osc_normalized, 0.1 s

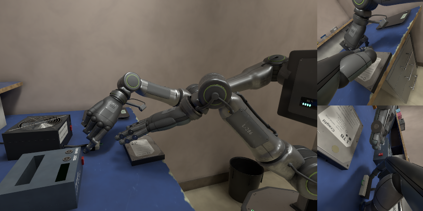R 959 -196 766, 56 -17 -81, 30 95 0, 47, tips 17 12 148, 18 101 149, 7 52 80, -12 49 70, -26 48 63. L 759 -71 777, 6 -12 -99, -81 57 -12, 52, tips 66 -109 81, 40 -174 111, 7 -183 121, -28 -176 111, -58 -147 99. Camera 920 377 1049, -31 -91 -27, -95 32 2

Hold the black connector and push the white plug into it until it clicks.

[-0.007, 0.001, 0.069, 0.000, 0.000, 0.000, -0.07, 0.000, 0.000, 0.000, 0.000, 0.000, 0.000, 0.000, 0.005, 0.011, 0.000, 0.000, 0.000, 0.000, 0.000, 0.000, -0.028, 0.057, 0.039, 0.000, 0.000, 0.000, 0.09, 0.013, -0.001, 0.000, 0.000, 0.000, 0.000, 0.000, 0.000, 0.000, 0.000, 0.000, 0.000, 0.000, 0.000, 0.000]
